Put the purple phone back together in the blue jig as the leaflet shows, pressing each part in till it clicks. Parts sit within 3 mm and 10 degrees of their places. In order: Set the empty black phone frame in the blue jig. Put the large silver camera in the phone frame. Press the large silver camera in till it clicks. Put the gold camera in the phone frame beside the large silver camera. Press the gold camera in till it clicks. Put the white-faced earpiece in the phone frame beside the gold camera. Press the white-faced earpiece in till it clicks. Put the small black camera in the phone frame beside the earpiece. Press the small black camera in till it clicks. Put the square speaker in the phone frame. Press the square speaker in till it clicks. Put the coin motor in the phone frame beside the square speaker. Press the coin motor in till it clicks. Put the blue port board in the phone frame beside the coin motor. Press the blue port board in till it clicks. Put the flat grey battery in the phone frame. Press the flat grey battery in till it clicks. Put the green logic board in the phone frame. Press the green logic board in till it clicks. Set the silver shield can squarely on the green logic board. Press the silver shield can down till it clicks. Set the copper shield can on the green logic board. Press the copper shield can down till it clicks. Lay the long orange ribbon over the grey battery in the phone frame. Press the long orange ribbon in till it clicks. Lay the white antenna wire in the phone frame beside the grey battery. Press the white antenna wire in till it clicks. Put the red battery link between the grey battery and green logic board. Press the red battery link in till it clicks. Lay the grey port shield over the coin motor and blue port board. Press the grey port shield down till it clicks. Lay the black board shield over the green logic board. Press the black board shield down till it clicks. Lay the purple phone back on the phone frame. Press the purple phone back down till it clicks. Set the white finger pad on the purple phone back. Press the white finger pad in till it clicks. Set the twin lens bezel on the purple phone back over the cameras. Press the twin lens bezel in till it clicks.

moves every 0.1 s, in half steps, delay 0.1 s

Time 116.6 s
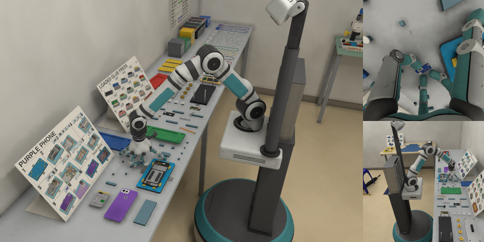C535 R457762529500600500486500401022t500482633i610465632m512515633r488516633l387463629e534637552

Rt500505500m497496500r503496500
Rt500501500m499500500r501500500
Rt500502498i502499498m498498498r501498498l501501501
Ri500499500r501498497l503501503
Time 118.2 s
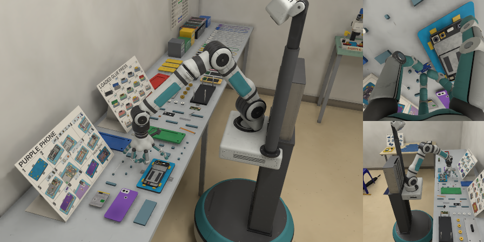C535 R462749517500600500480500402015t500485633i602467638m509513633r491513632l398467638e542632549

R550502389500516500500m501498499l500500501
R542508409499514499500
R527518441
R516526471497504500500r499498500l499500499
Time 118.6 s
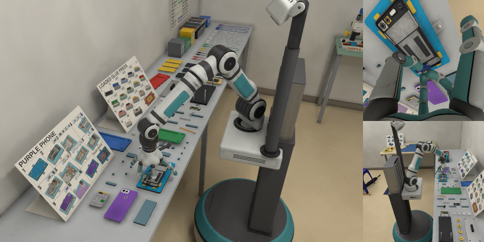C535 R473749493500600501469501405015t500485633i602467638m509513633r491513632l397466637e545633540

R507518490l496499497
hold
R501498501500500500500
hold
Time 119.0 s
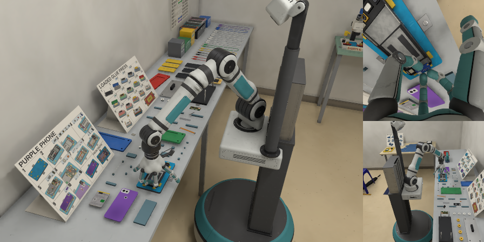C535 R474753489500600500467500406015t500485633i602467638m509513633r491513633l396466637e545635538

hold
R501508501
R501518501
R501518501
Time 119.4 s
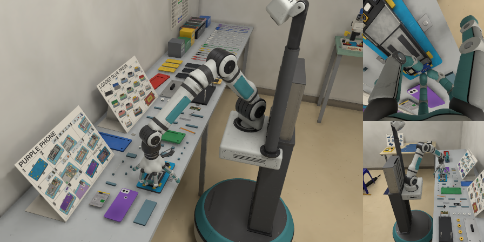C535 R474754489500600500467500406015t500485633i602467638m509513633r491513633l394466635e544635538

R501512501
hold
R503500503
hold
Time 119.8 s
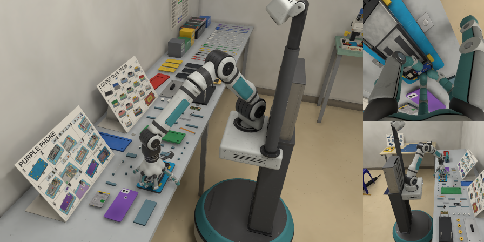C535 R474757489500600500467500406015t500485633i602467638m509513633r491513633l394466635e543636537

hold
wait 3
Rt500501499m500499500r500499500
Rt500499500m500499500r500499500
Rm500501500r500501500
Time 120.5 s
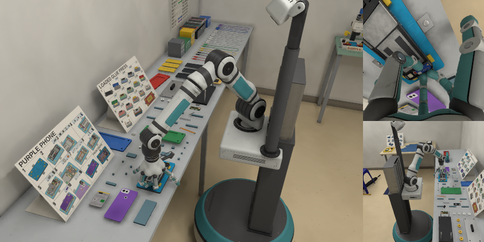C535 R474757489500600500467500406015t500485633i602467638m509513633r491513633l394465635e543636537

Rt500499500m501501500r499501500
Rt500498500i503499498m502503500r498503500l499500499
Rt500494500i507498495m504505500r497505500l496499497
Ri507498495l496498496
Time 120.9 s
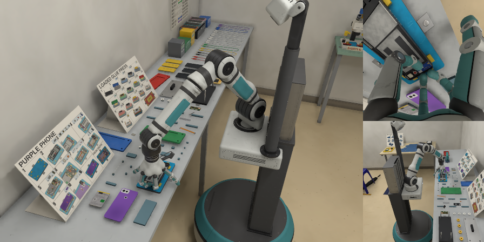C535 R474757489500600500467500406019t500483633i603466637m510514633r490514633l394466635e543636537

Ri507498495l496499497
Ri506498496l496499497
Rl496499497
Rl496499496
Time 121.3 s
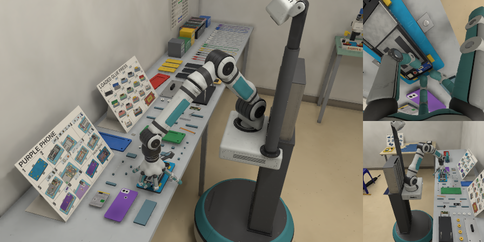C535 R474757489500600500467500406028t500478633i612464630m513518633r488518633l391465633e543636537

hold
Ri501500498
Rl499499499
R503494500i502499498
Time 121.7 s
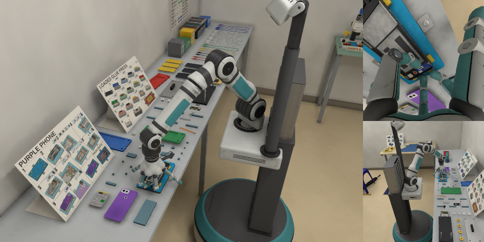C535 R474757489500600500467500406028t500478633i611464631m513518633r487518633l387464629e543636537

R503490500i502499498
R501486501
R501484501i503499498
R501486501
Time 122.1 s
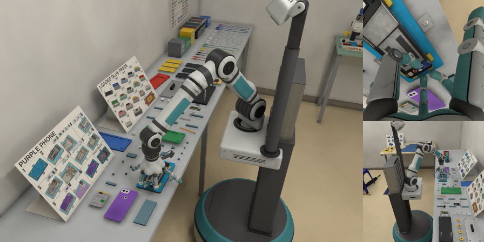C535 R474755489500600500467500406028t500478633i610464631m513518633r487518633l387463629e544636537

hold
Ri501500499
hold
hold
R500488497
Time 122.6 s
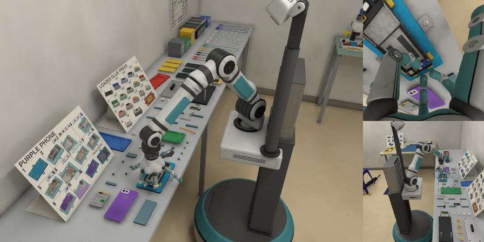C535 R474754489500600500467500406028t500478633i613463629m513518633r487518633l387463629e544635537

R500482492499500501500
R496494483496500502500
R493512478492500503500
R495522482492500503500
